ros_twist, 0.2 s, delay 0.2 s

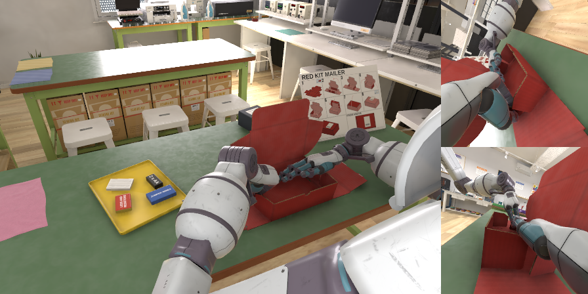R 626 -170 -2, -13 52 -84, 40 81 44, 15, tips 71 128 91, 32 160 137, 5 166 146. L 665 22 36, 44 -2 -90, 3 100 0, 0, tips 17 -47 152, 26 -63 153, 7 -65 154. Base. Camera 54 486 685, 75 -41 -53, -48 -88 -1

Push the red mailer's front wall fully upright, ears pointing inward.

right_twist: {linear: {x: 0.000, y: 0.000, z: 0.000}, angular: {x: 0.00, y: 0.00, z: 0.00}}
right_gripper: {position: 0.002}
right_thumb: {thumb_x: 0.000, thumb_y: 0.000, thumb_z: 0.000}
right_index: {index_x: -0.007, index_y: -0.028, index_z: 0.019}
right_middle: {middle_x: 0.000, middle_y: -0.030, middle_z: 0.011}
left_twist: {linear: {x: 0.000, y: 0.000, z: 0.000}, angular: {x: 0.00, y: 0.00, z: 0.00}}
left_gripper: {position: 0.000}
left_thumb: {thumb_x: 0.002, thumb_y: 0.010, thumb_z: 0.005}
left_index: {index_x: 0.001, index_y: -0.010, index_z: 0.010}
left_middle: {middle_x: 0.000, middle_y: 0.000, middle_z: 0.000}
cmd_vel: {linear: {x: 0.000, y: 0.000}, angular: {z: 0.00}}
